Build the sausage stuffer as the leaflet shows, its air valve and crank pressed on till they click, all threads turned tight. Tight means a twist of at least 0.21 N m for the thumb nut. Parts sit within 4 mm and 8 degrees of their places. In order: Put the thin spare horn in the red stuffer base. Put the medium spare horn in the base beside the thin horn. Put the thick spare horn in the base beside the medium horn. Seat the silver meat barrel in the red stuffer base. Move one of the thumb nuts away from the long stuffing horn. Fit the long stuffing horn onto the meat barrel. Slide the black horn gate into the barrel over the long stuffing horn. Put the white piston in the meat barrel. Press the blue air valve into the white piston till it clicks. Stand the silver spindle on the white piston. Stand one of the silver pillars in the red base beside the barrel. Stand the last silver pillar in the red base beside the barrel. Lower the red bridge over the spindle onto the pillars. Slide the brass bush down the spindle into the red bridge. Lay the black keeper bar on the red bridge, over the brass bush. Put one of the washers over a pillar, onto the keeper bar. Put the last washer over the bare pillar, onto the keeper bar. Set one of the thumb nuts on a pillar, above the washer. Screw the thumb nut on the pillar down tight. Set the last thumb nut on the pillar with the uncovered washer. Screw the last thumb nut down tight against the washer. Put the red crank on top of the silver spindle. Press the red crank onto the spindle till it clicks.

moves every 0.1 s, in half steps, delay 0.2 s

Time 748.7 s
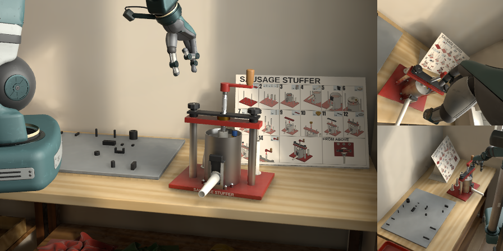C515 R498551581512599491557500582039t515510624i515584626m506544574e419462505

hold
hold
hold
hold
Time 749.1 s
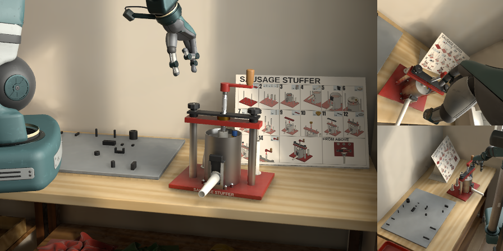C515 R498551581512599491557500582039t515510624i515584626m506544574e419462505

hold
hold
hold
hold
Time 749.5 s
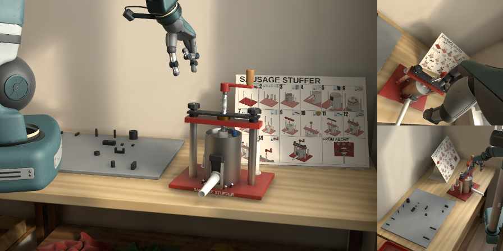C515 R498551581512599491557500582039t515510624i515584626m506544574e419462505

done
